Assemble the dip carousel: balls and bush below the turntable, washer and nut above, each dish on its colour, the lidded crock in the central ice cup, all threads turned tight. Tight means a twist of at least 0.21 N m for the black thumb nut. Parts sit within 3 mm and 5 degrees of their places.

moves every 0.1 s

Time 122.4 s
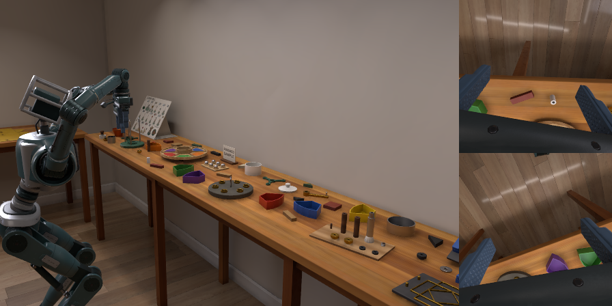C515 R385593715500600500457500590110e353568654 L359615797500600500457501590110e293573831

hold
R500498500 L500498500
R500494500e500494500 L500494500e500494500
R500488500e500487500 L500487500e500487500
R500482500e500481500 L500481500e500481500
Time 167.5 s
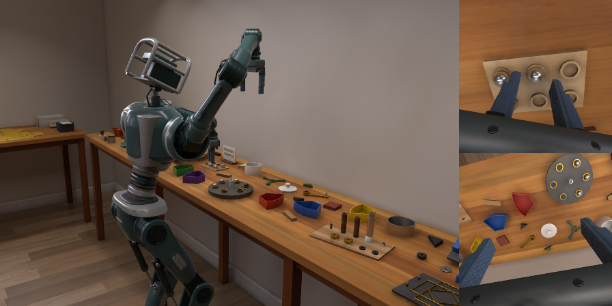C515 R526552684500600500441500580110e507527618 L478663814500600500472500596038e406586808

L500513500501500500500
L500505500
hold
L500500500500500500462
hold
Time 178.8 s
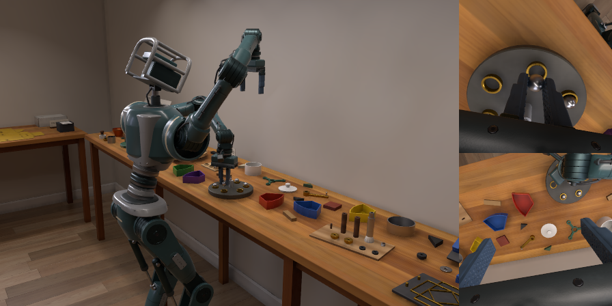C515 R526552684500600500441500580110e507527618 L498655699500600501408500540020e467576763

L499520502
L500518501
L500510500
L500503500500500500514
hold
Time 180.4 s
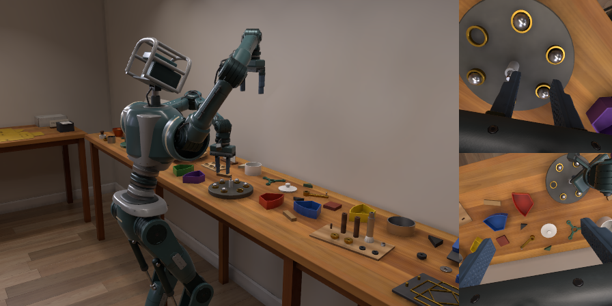C515 R526552684500600500441500580110e507527618 L496648720501600499408501540038e455572781

L492507571
L492507571501500501500e457504537
L492506571e457503531
L493506570e457505527
L493506571e460508522
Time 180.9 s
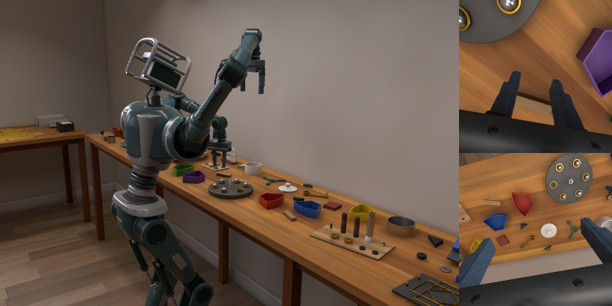C515 R526552684500600500441500580110e507527618 L490651758500600500408500540038e431575800

L493507571e462508518
L493507571e468507513
L493506569
L494505564
L495505550
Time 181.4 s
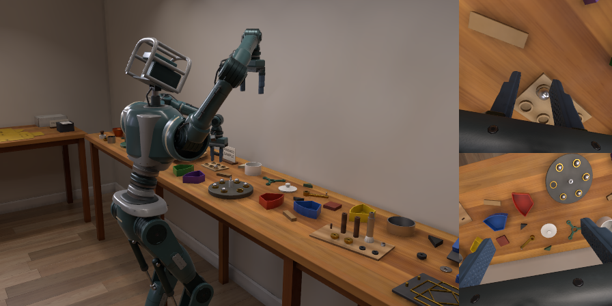C515 R526552684500600500441500580110e507527618 L485655795500600500408500540038e414579806

L497505535500500500500
L499503517
L500501506
hold
L500500499
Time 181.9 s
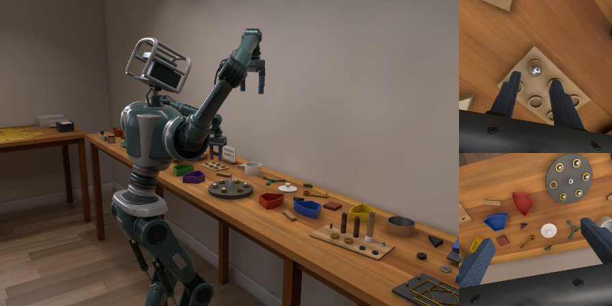C515 R526552684500600500441500580110e507527618 L484656805500600500408500540038e412581807

L500502499
L501511500
L501520500
L501524500e507506499
L500522500
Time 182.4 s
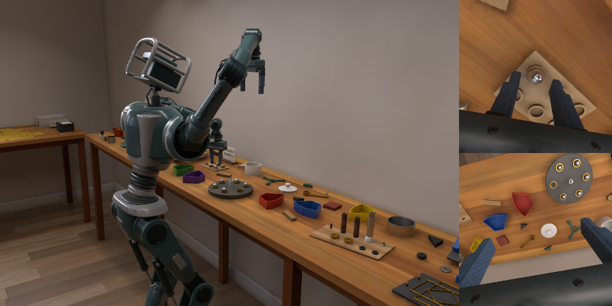C515 R526552684500600500441500580110e507527618 L485663805500600500408500540038e413583807

L500513500
hold
L500500500
L500500500500500500462
hold
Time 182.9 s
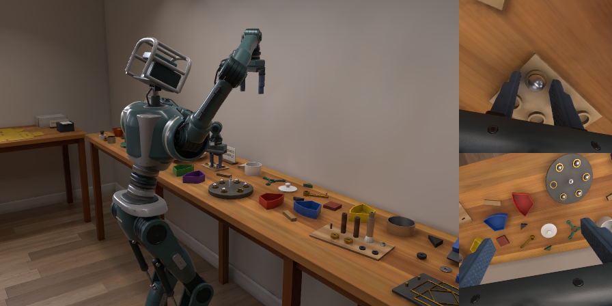C515 R526552684500600500441500580110e507527618 L485666805500600500408500540034e414585807

hold
hold
hold
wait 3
L500487499
L501473498
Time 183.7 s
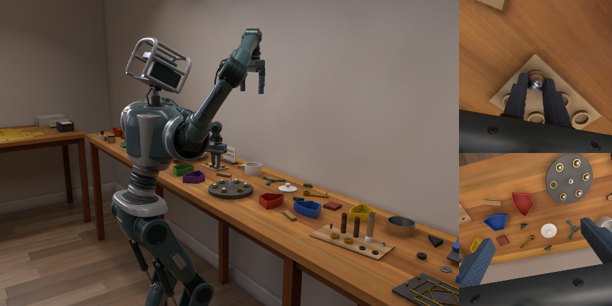C515 R526552684500600500441500580110e507527618 L484665805500600500408500540020e414584807

L503462488
L506461475
L512472457e514483494
L516487443e525487491
L517496435e533492488
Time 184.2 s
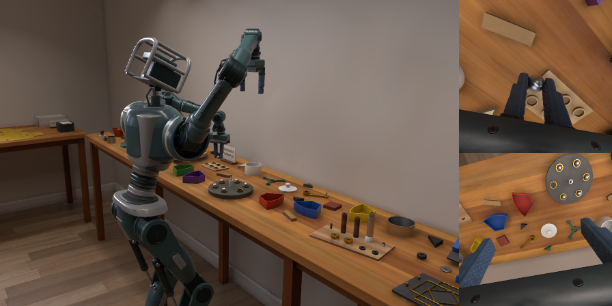C515 R526552684500600500441500580110e507527618 L490649788500600500408500540020e419576804

L518497434500500500500e536494485
L518497434e539494481
L517496435e540494477
L517496435e541495473
L518497435500500499500e541497469
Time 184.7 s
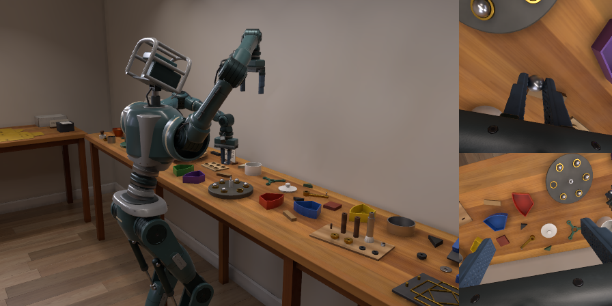C515 R526552684500600500441500580110e507527618 L500648753499600500408499540020e440573794

L518497435e541498464
L518497435e539500461
L518496435e537500456
L517497435e534501453
L516502438e530505452
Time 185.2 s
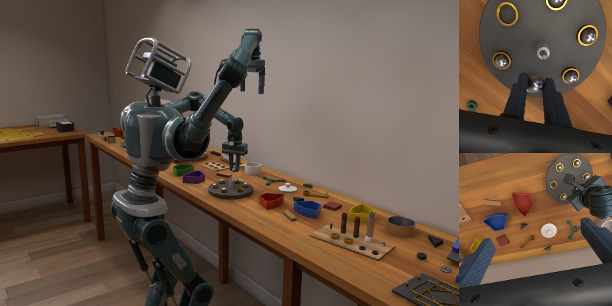C515 R526552684500600500441500580110e507527618 L509646722500600501408499540020e461573772

L515508445e525509454
L510517463
L506521482
L503515494
L500506499
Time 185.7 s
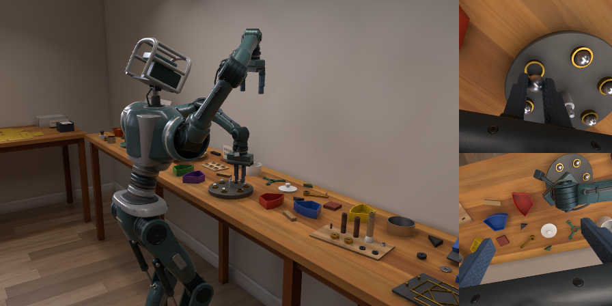C515 R526552684500600500441500580110e507527618 L515653701500600500408500540020e470578757

hold
L500500501
hold
hold
L501509501
L502518502
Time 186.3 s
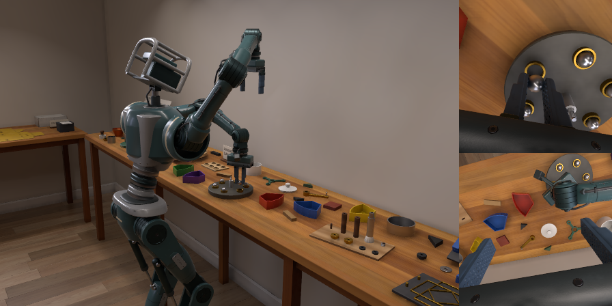C515 R526552684500600500441500580110e507527618 L516656701500600500408500540020e470579758

L501521501
L500517500
L500510500
L500503500500500500514
hold
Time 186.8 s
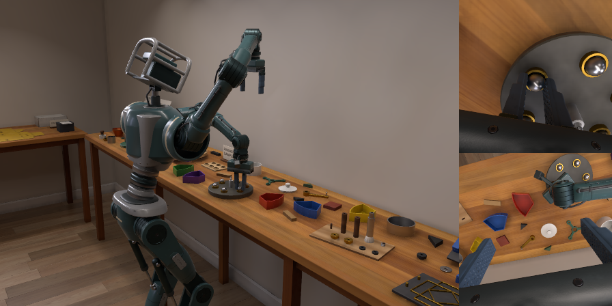C515 R526552684500600500441500580110e507527618 L516662701500600500408500540026e471583757

hold
hold
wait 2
L500487500500500500540
L499473503500500500540e496483506
L494464515500501500540e490476518
